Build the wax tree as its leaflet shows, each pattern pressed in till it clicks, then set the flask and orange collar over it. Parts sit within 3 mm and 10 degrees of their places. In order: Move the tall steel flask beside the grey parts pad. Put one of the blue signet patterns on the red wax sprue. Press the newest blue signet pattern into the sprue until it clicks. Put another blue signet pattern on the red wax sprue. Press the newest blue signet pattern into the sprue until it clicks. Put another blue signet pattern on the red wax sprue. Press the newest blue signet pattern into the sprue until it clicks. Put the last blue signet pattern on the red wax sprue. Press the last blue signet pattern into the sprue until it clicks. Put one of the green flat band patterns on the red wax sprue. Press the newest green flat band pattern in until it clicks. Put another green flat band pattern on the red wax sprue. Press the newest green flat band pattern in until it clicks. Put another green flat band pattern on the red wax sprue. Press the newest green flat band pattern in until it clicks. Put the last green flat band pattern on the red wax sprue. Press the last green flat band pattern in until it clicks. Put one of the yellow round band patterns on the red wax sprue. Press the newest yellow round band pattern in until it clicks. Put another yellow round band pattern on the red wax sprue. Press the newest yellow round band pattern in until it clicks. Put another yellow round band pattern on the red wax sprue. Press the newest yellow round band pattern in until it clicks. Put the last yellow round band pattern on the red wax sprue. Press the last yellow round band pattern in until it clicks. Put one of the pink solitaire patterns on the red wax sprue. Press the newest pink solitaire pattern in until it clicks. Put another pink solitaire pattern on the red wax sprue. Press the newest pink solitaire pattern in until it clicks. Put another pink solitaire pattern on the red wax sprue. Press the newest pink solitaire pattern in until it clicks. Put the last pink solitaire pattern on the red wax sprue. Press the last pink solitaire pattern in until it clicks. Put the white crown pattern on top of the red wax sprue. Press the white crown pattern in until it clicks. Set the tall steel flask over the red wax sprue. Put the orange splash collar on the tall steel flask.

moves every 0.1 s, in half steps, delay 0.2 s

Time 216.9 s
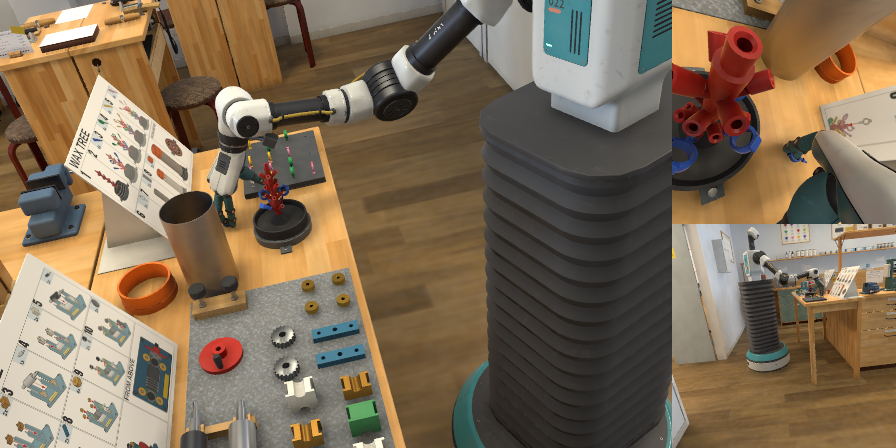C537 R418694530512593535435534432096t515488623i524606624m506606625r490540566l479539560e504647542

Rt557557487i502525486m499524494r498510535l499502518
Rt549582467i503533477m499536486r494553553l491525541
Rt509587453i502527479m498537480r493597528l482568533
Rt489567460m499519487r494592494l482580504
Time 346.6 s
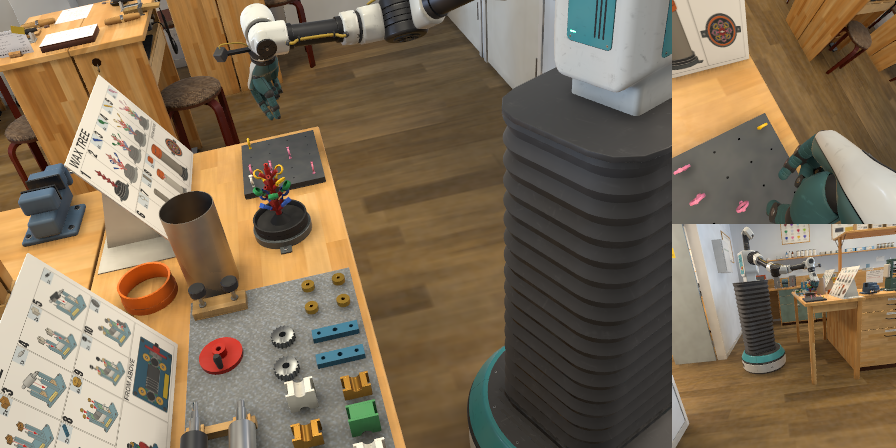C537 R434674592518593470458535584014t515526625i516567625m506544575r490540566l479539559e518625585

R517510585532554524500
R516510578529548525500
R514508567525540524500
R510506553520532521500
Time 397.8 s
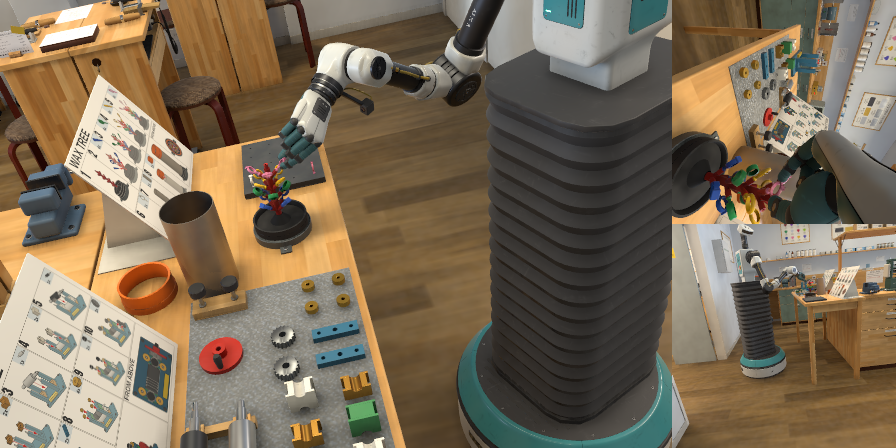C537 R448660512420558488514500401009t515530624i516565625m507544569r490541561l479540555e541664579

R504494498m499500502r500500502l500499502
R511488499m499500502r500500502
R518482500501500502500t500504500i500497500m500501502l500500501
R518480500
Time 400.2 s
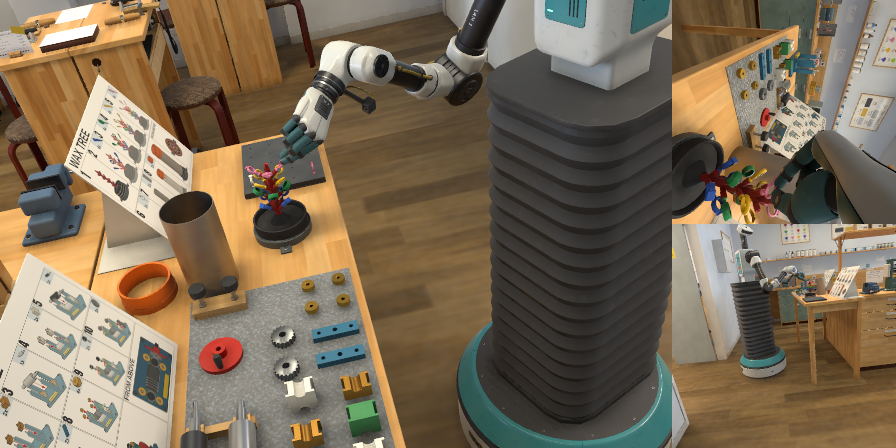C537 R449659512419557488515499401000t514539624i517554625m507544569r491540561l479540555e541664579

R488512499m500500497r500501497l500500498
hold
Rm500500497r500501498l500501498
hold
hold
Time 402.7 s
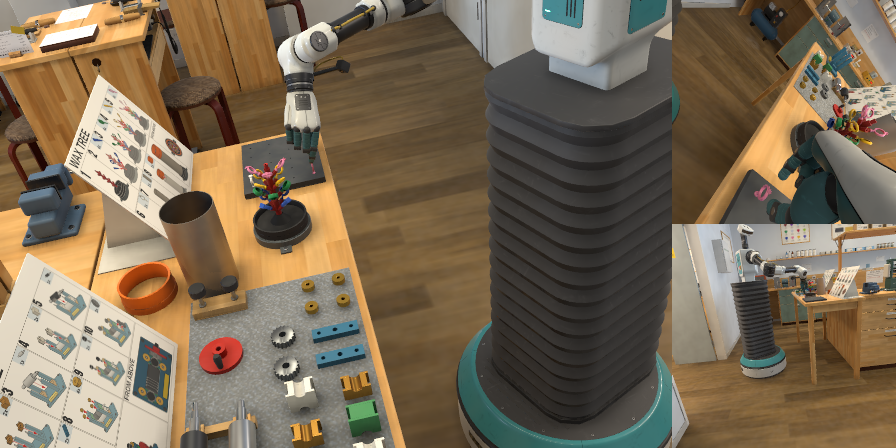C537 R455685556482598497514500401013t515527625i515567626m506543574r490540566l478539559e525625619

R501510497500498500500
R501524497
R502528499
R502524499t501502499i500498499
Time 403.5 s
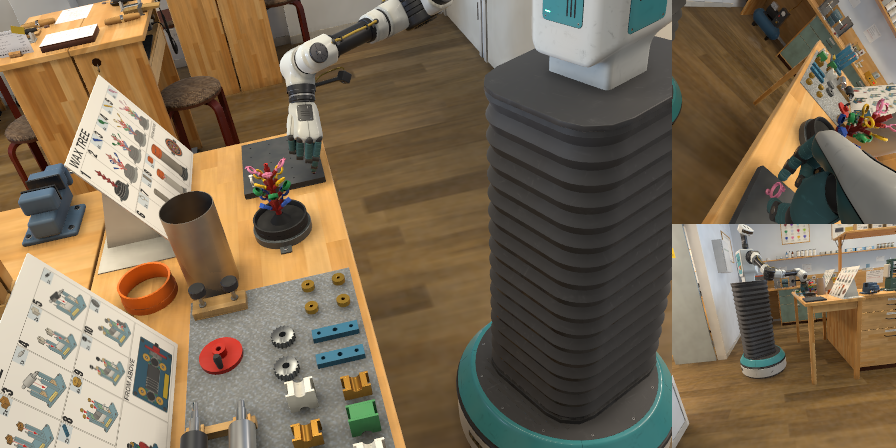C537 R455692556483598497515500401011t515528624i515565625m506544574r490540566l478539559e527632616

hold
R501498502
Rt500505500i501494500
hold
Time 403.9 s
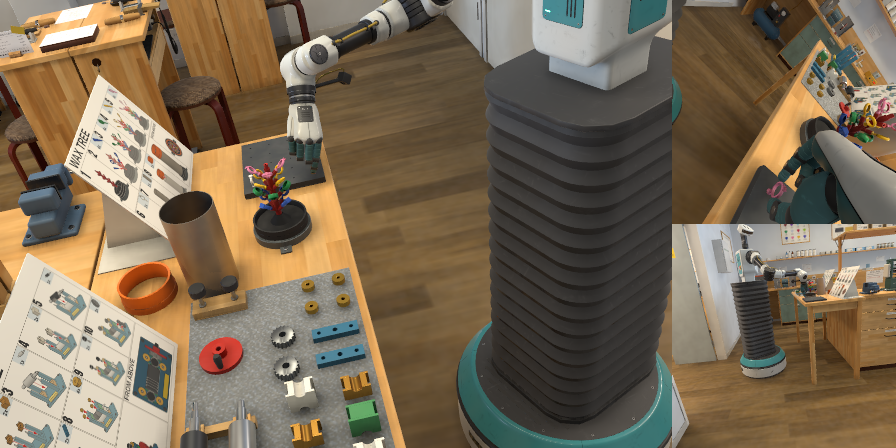C537 R455692556482598497515500401011t515529624i515565626m506544574r490540566l478539559e527632615

Rt500505500i501493500
Rt500504498i500495498m500500499
Ri501495498m500500497r500500497l501501498
hold
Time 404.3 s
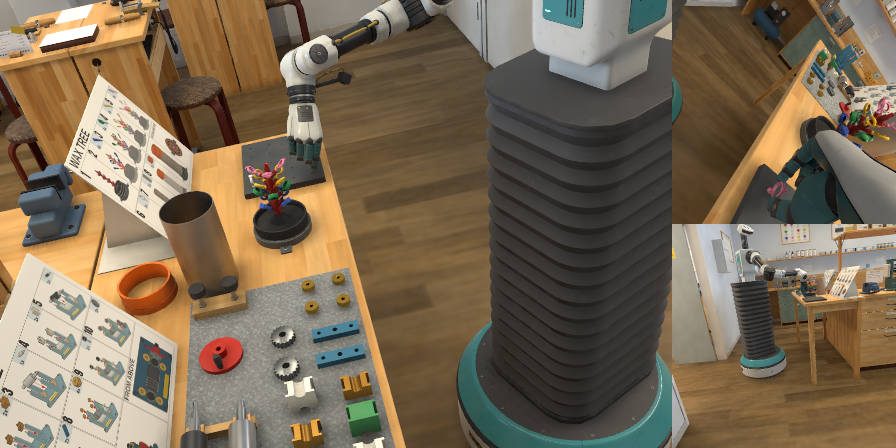C537 R455692556482598497515500401007t515530625i515562627m506544574r490540566l478539559e527632615

Rt501505499i501497499m500500497r500500497l501500497
Ri500497499m500500497r500501498l500500498
R502496499
R502494499
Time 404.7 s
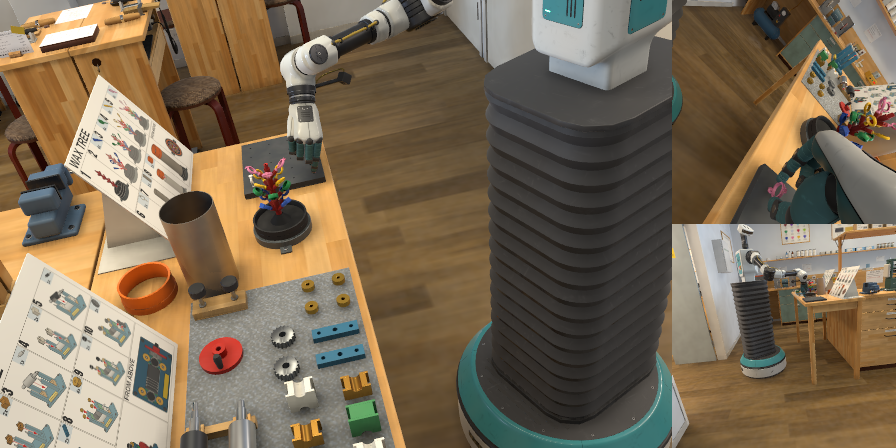C537 R455692556482598497515500401008t515530624i516561626m506544571r490540563l479539557e527632615

R502490499
R501482497
R501472497
R500460496499502498500
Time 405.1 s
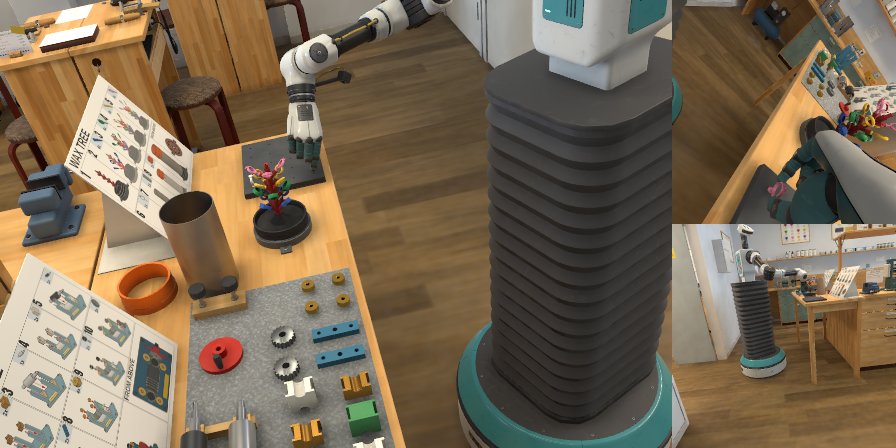C537 R455691556482598497515500401007t515530624i515561626m506544569r490541562l479539556e527631616

R496452491497510495500
R490450480491524487500
R483452471486538480500
R477454462482548478500
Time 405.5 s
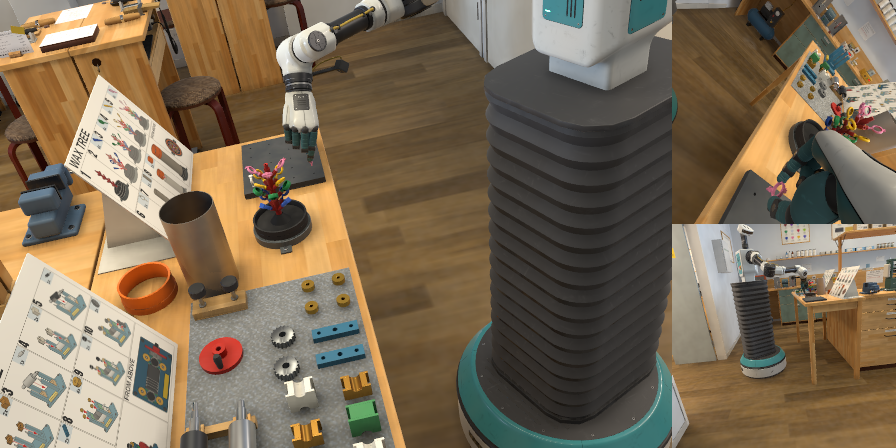C537 R454684555485599496510498401007t515530624i515561626m506544569r490541562l479539556e525625619

R476458461481554476500
R476460461481556476500
R476462461480556474500
R476464461480554474500
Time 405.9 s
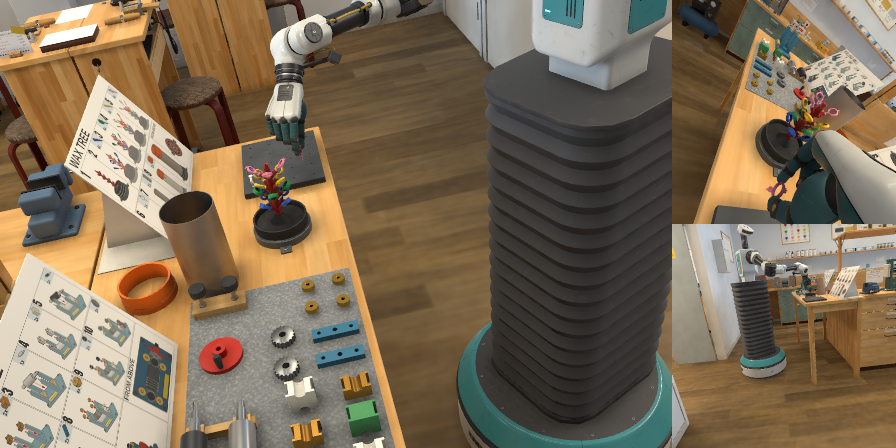C537 R450675548499599487474487404007t515530624i515561626m506544569r490541562l479539556e523624618

R476464461483554475500
R478464462483554475500
R478464462481554476500
R479466463481554476500
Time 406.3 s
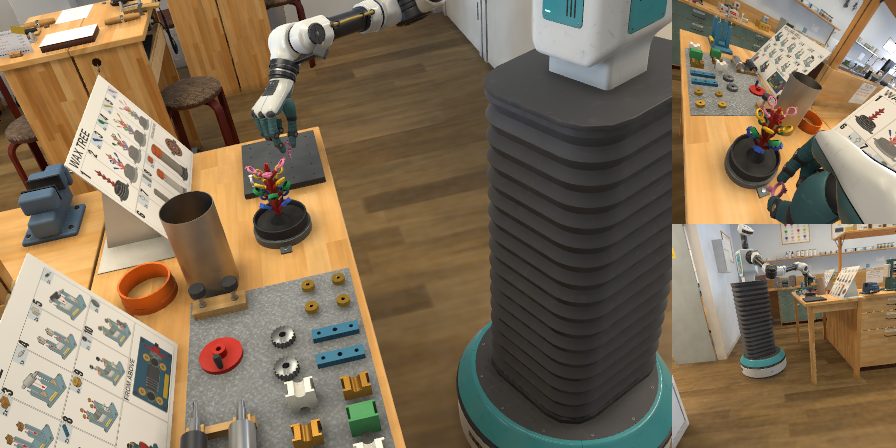C537 R445668539509596472437484424007t515530624i515561626m506544569r490541562l479539556e523629615

R478466462481554476500
R480466461483554475500
R480468461483552475500
R485474465486544480500
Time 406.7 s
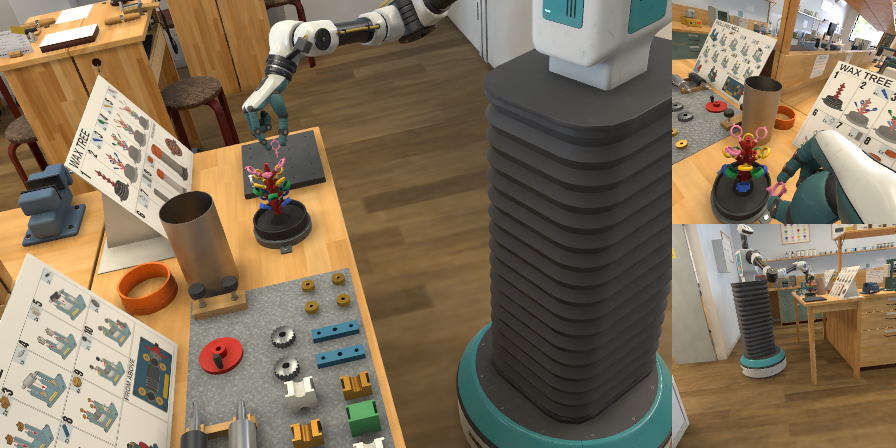C537 R439660530511588454409491460007t515530624i515561626m506544569r490541562l479539556e522639606

R489480470488534486500
R495492476493520490500
R499504480497508495500
R503506487
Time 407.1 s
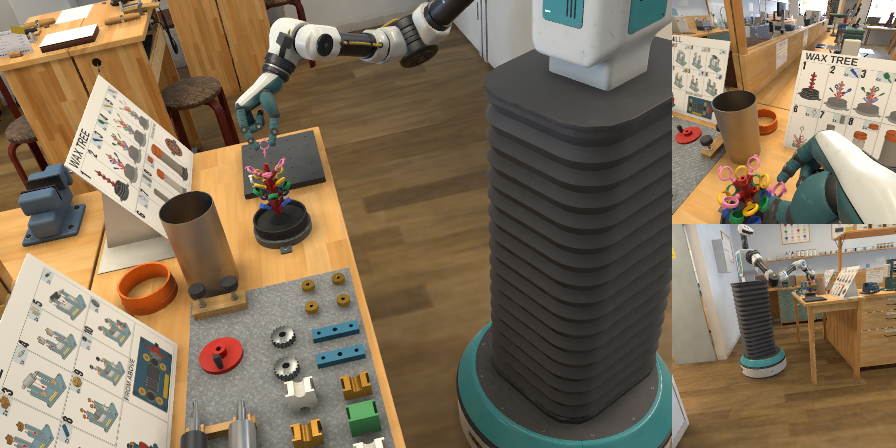C537 R436656524509582444401500484007t515530624i515561626m506544569r490541562l479539556e521647595

hold
hold
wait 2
R501498497500494496500
R498500496502488490500
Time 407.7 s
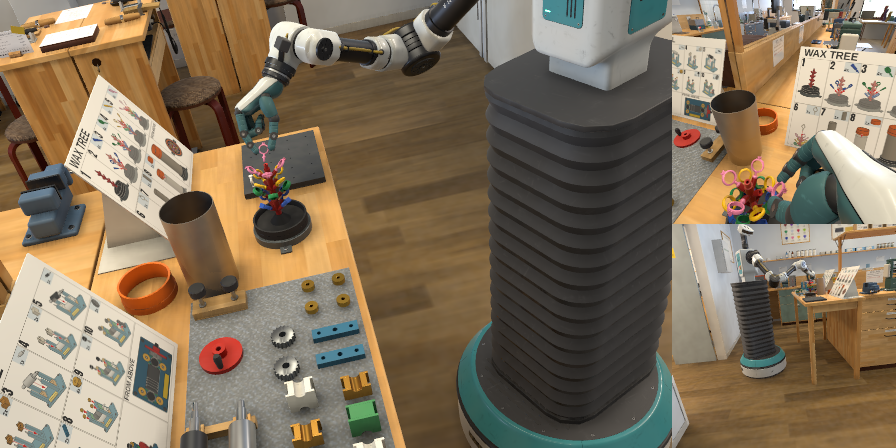C537 R436657522509582444401500485007t515530624i515561626m506544569r490541562l479539556e522648592

R496500496503486487500
R496502493503486487500
R500504491503490492500
R502504490
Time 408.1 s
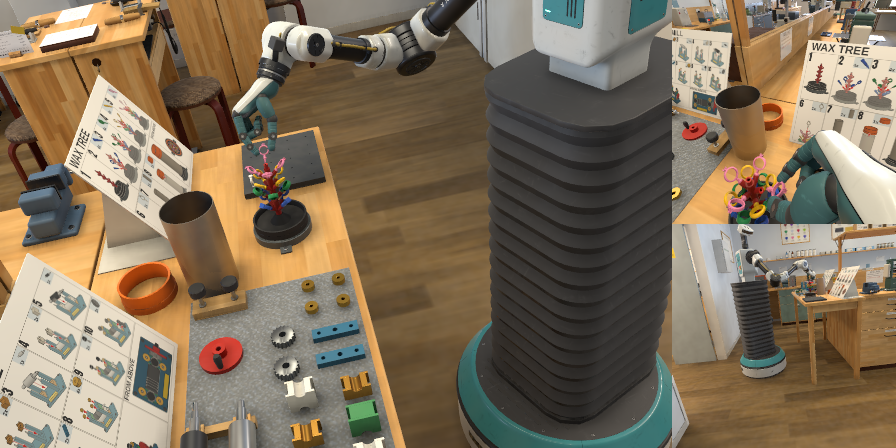C537 R436658522519582445403507477007t515530624i515561626m506544569r490541562l479539556e517647589

R504504491
R505502493
R504502494
R504502494
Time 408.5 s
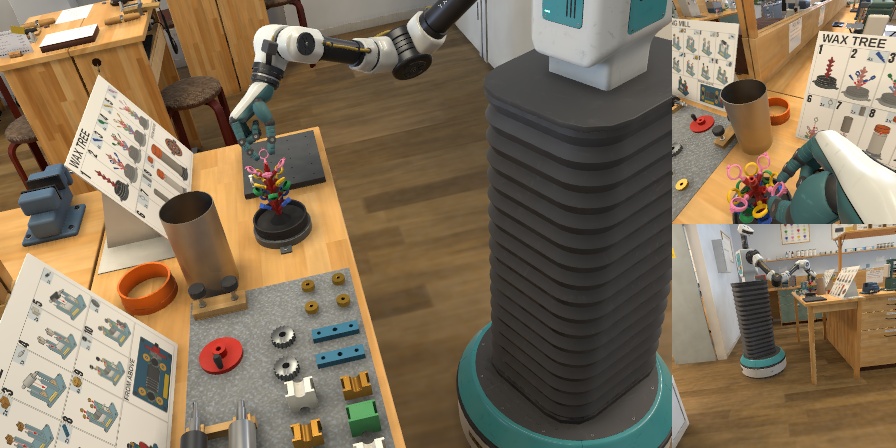C537 R436660520523582447404510474007t515530624i515561626m506544569r490541562l479539556e517648586

hold
hold
hold
hold
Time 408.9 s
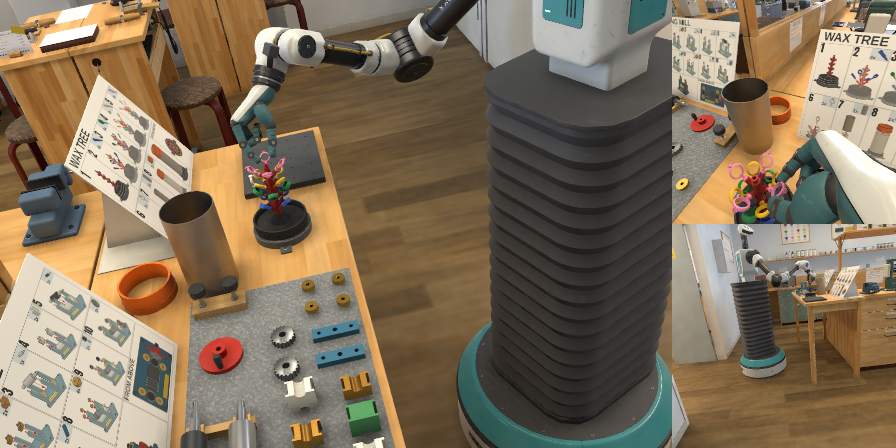C537 R436660520523582447404510474007t515530624i515561626m506544569r490541562l479539556e517648585

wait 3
R503498496t501509498i501493498m500500499r500500498l500501499
R504500496t501508498m500500498
R503500496t500502499i500498499m500500499r500500499l500500499
Rt500498500i500501500m500500501r500500501l500499501
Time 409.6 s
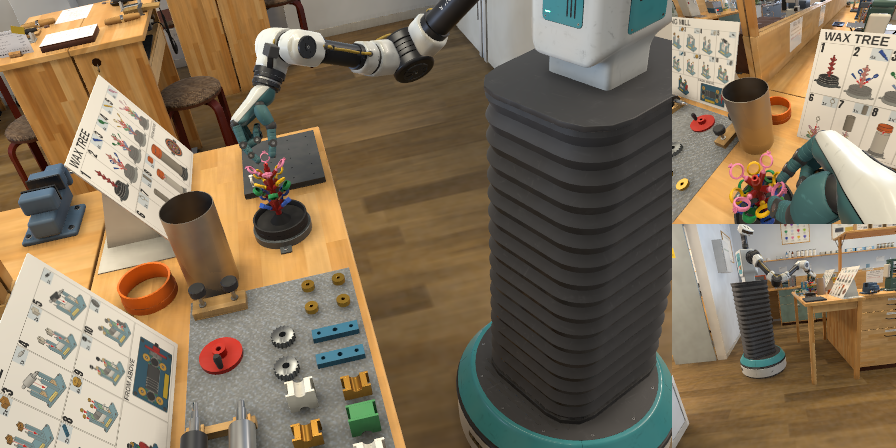C537 R436661519523582447404510475007t516531624i515561625m506544569r490541561l479540555e517648585

Rt500496500i500504500
Rt500496500i500505500
hold
R504496498t500499500i500503500m500500502r500500502l501500502
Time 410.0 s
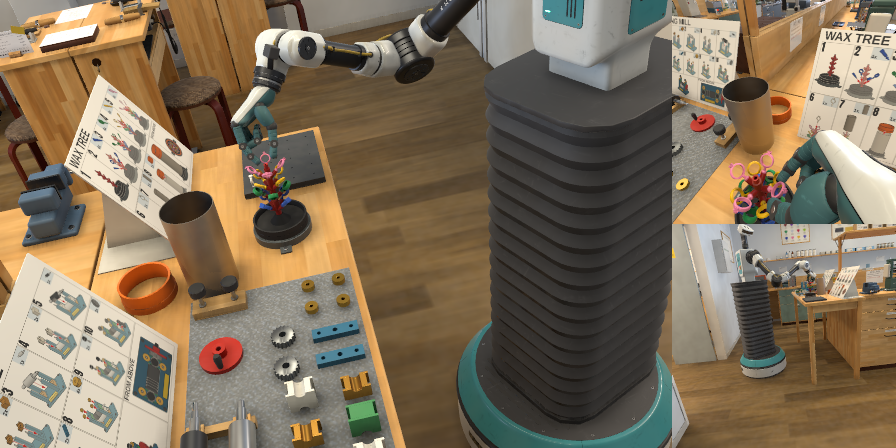C537 R436661519523582447404510475011t515528624i516563625m507544569r490541561l478539556e517649585

Rm500499503
R503496501500502500500m500499504
R503488510499508507500m500500502r500500502l500500502
R505478518497516513500t500505500i500496500m500500502r500499503
R505476520496516515500
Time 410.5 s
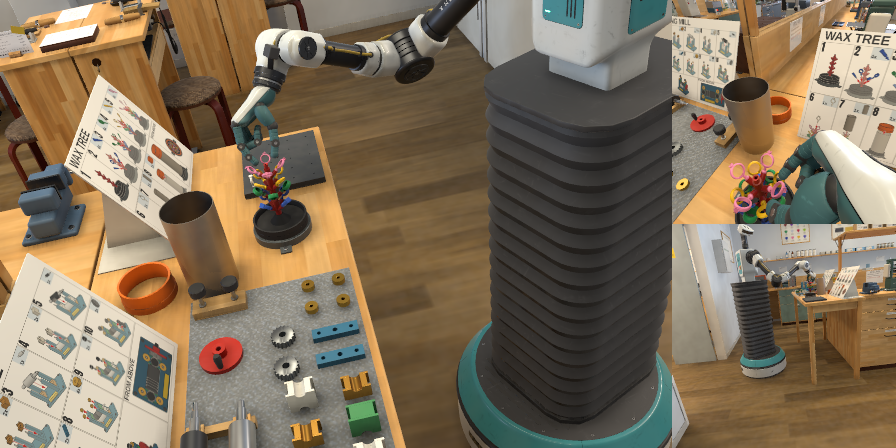C537 R436661519522582447403510476014t515526624i516567625m507543573r490541563l479539558e518649586

R505480515497512513500i500495500
Rt500504500i500495500
Ri500495500
R502500495t499504500i500495500
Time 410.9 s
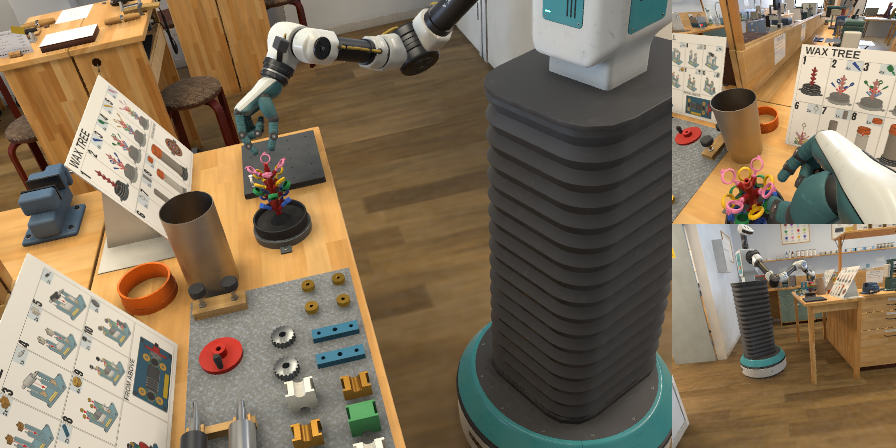C537 R436657523508582444401500485007t515531624i516563625m507543574r491540566l479539559e522648593

Rt499504500i500495500
R503500496t500504500i501495500
Rt500504500i501494500
R504502494t500504500i501495500
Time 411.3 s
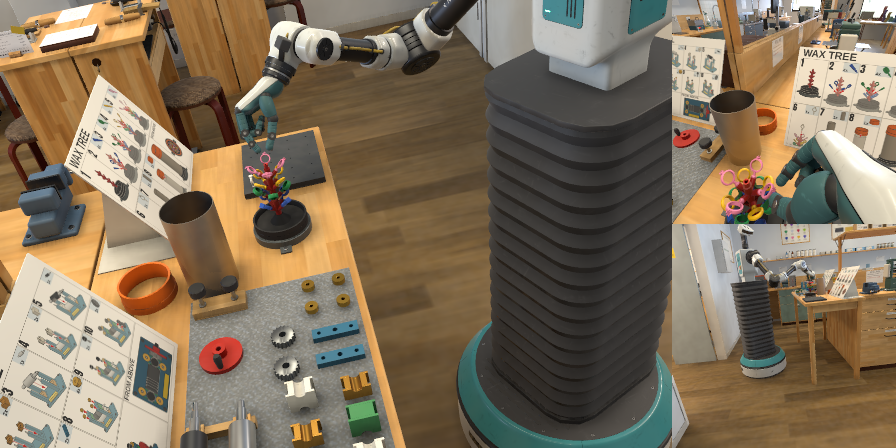C537 R436657523508582444401500485001t515535624i516557626m507543574r491540566l479539559e522648593

R504504491t500504500
R504506489t500504500
R505508488t500501499i500496499
R504510487t501505498i501491497m500500499r500500499l500500499
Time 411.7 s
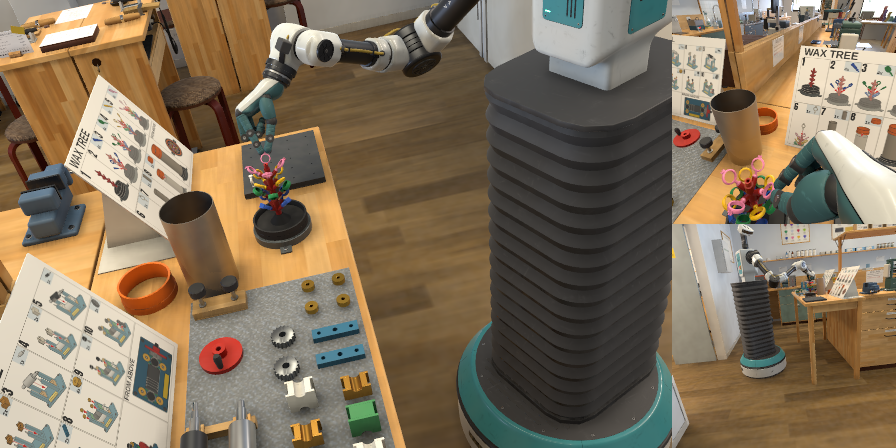C537 R437658522508582444401500485000t515539625i517553626m507543574r491540566l479539559e522649591

R504510487t502507497i502489496m500500497r500500497l500500498
R505508488t502509497i502488496l501500497
Rt503511497i502488496m500500497r500500497
R505508488499500498500t503512496i502487495m500500497r500500497l501501498
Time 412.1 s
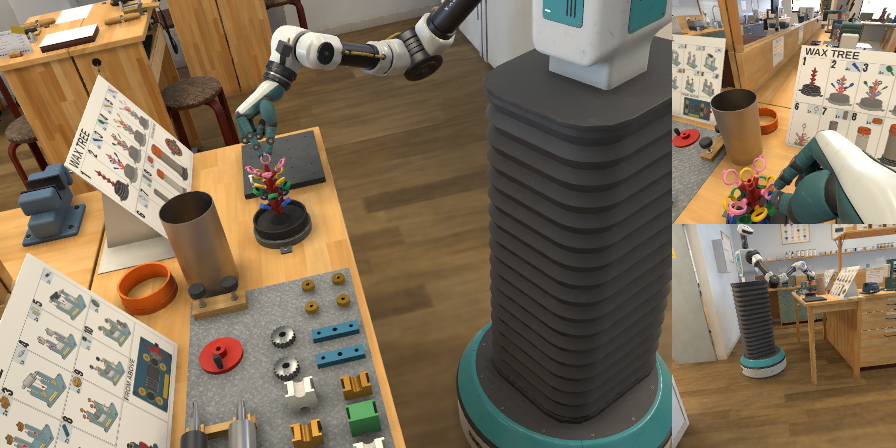C537 R436659521508582444401499486000t514538624i517553626m507543572r491540564l479539558e522651589

Rt504512496i503486495m500500497l500500498
Ri502487495m500500497r499500497l500500498
hold
R506510486m500500497r500500497l500501498
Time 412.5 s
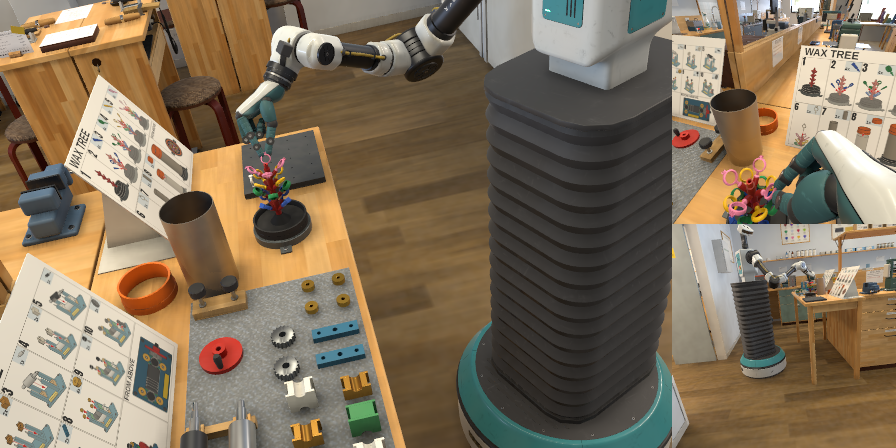C537 R436659521507582443401499486000t512539624i518551626m507543568r491540561l479540555e522651589

hold
R508506485t503507498i502490496m500500497r500501498l500501498
Rm500501498
Rm500501498r500501499l500501499
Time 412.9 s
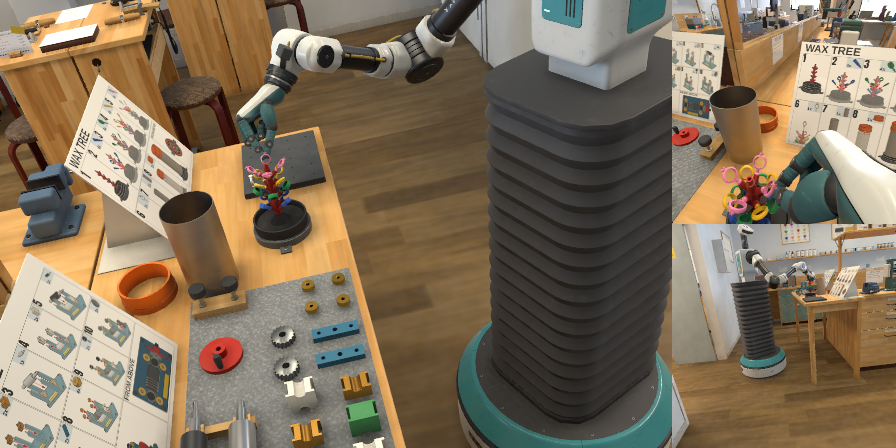C537 R437661521508582444401500486000t513543623i517549625m507543566r490540558l479540553e523652588

Rm500501499r500501499l500501499
R503490492t505512496i503486494r500502499
R501480502t506520492i504478490m500500501r499501500l500500501
R500468513m500500502r499501501
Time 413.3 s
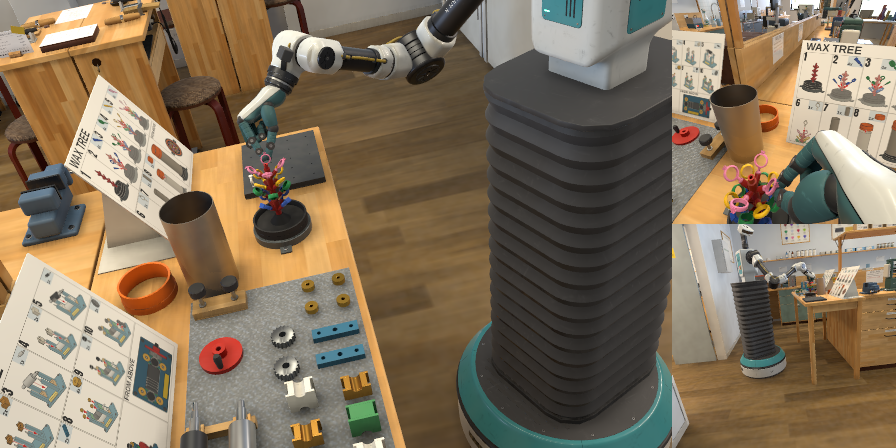C537 R437661521508582444401501486000t511542623i517550625m507545563r490541557l478542551e523652588

R498462519t506511495i503487494m500499504r500500503
R502468521501496502500t505496500i499504499m500499507r500499503l501497503
R509488531506486504500t504484501i498519502m500499508r500498507l501497505
R514510542513472507500t502483502i495519502r500500504l501499506
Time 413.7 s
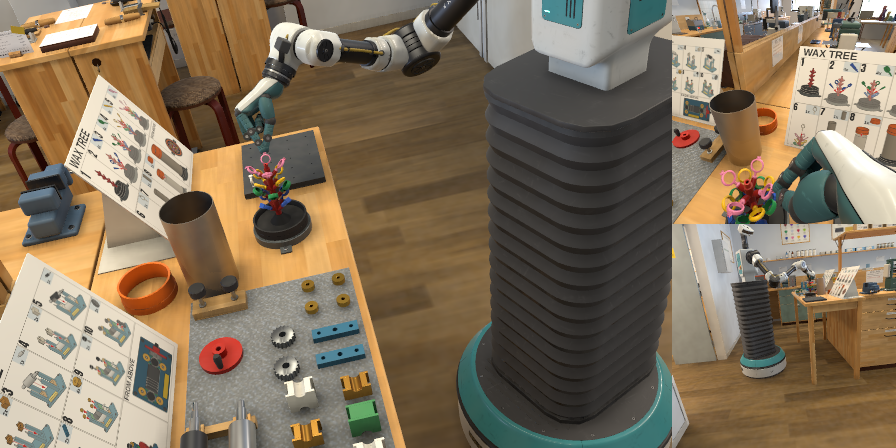C537 R436657523508582443401500486000t510543623i519548625m507544565r490542558l478541552e522648593

R522536545520458508500i497513501m500500504r500500504l500500504
R528558546525448510500r500500502
R533566544528444511500t500499500l500500501
R533566544528442511500r500499501
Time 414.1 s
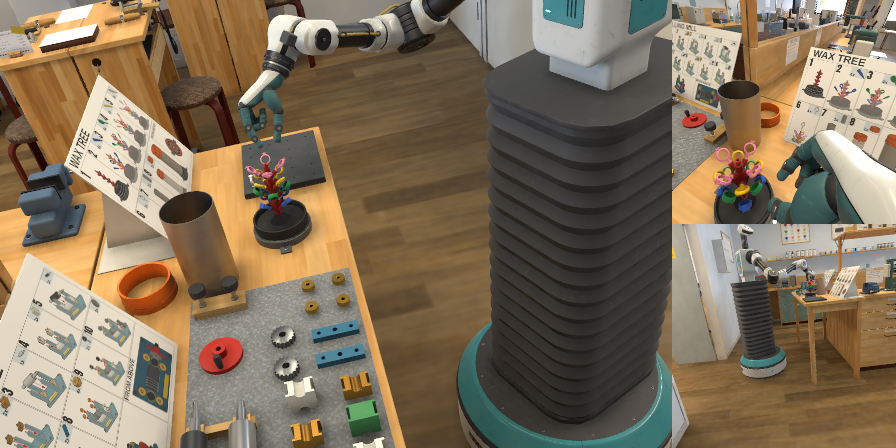C537 R439659531514587453405498468012t514528624i516566626m507543573r490541564l479539558e521639605

R531560540525446510500
R529554539522452509500r500500501
R523540533517460507500t501500500
R518526527514470506500
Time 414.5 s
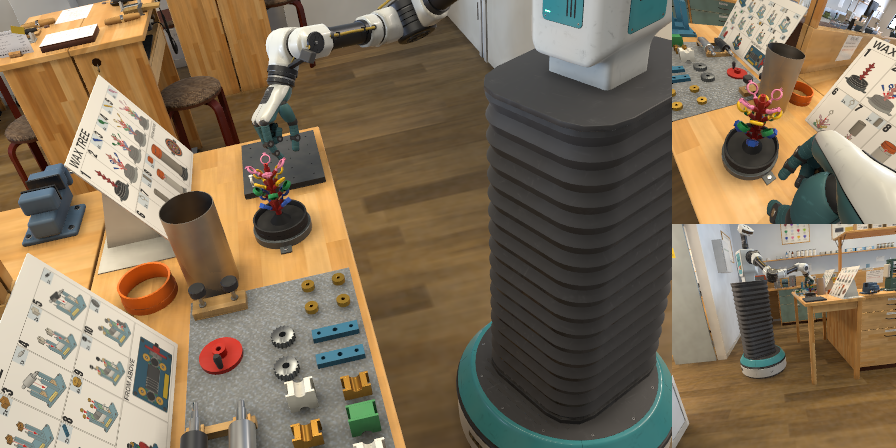C537 R446674542522595478425501434014t514527624i515567626m507543575r490540565l478539559e522636608

R512512514509484504500
hold
R502498499
hold
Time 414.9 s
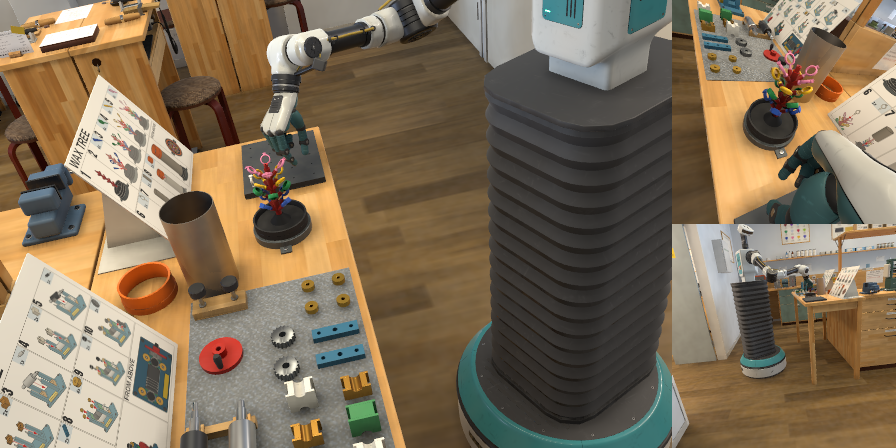C537 R449681548521597492441506419014t515527624i515567626m507543575r490540566l478539559e523636609

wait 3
B505499500
B514498500
B524497500
B533497500
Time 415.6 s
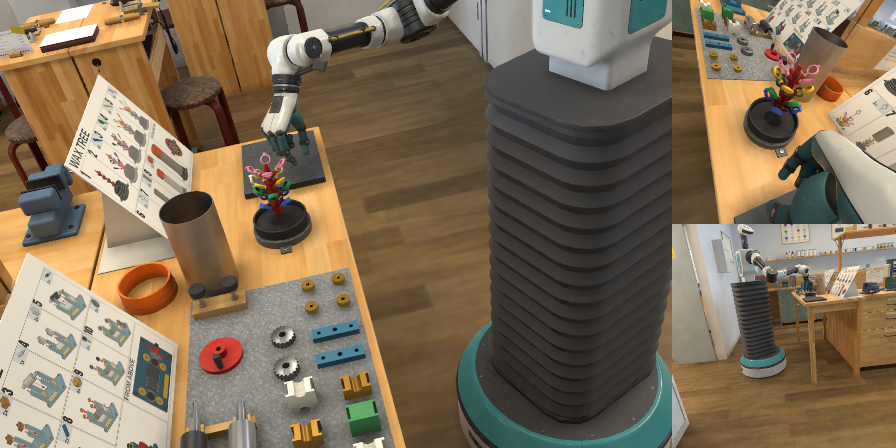C537 R449680548520598492441506419014t515527624i515567626m507543575r490540566l478539559e523636609

B540496500
B544495501
B546495501
B545495500
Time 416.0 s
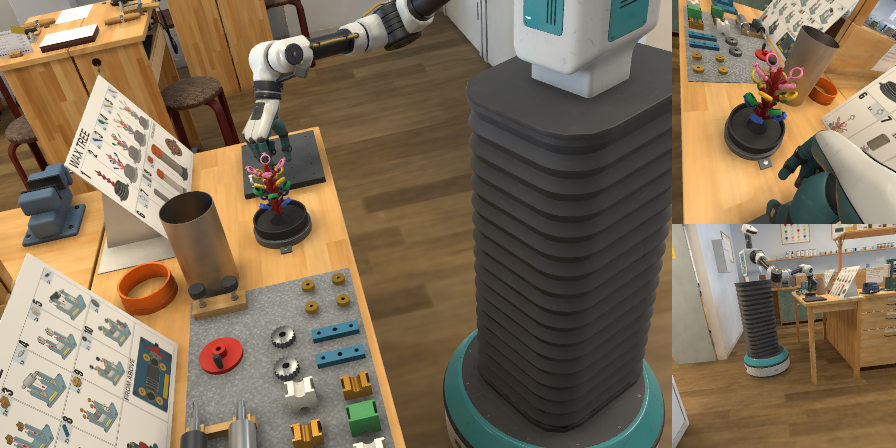C537 R435681541521598492441506419014t515527624i515567626m507543575r490540566l478539559e506637600

B541495500
B536496500
B529497500
B520498500
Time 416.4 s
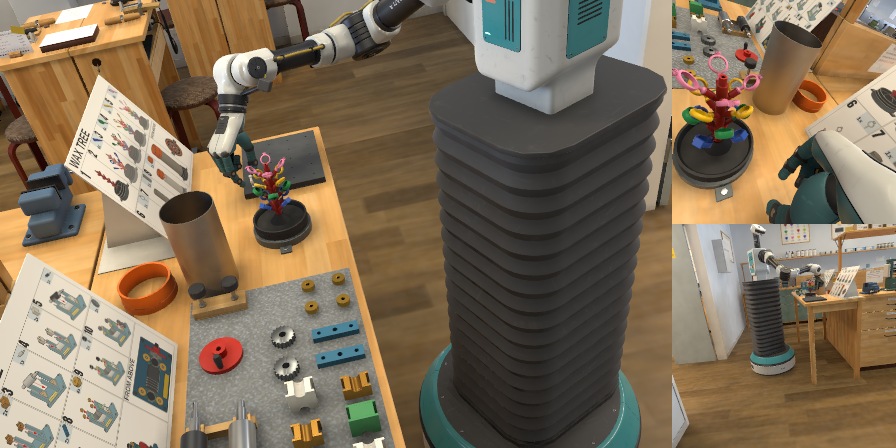C537 R419681533521597492441506419014t515527624i515567626m507543575r490540566l478539559e493636595

B510499501
hold
hold
hold
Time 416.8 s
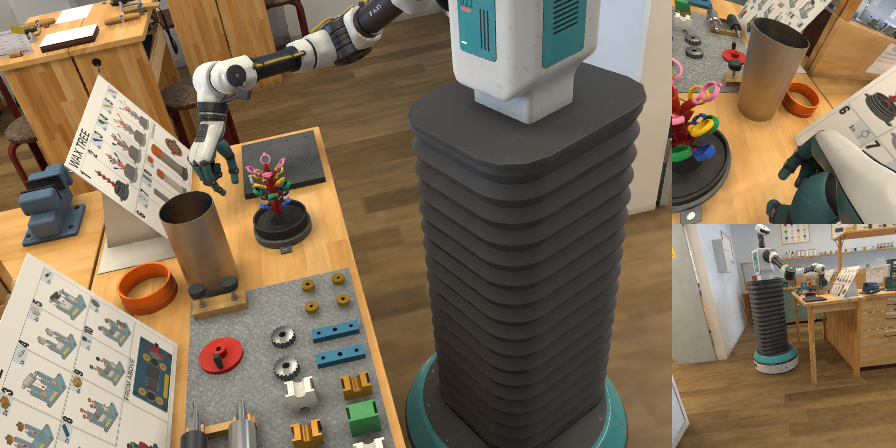C537 R411681529521597492441506419014t515527624i515567626m507543575r490540566l478539559e485636591

hold
hold
hold
hold
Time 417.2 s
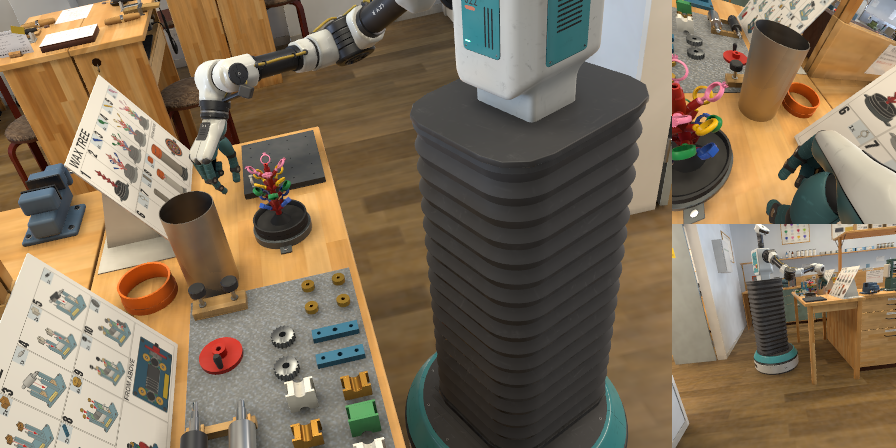C537 R412680529521598492441506419014t515527624i515567626m507543575r490540566l478539559e485636590

hold
R505498506499494503500
R508498512500484504500
R512500523500474509500
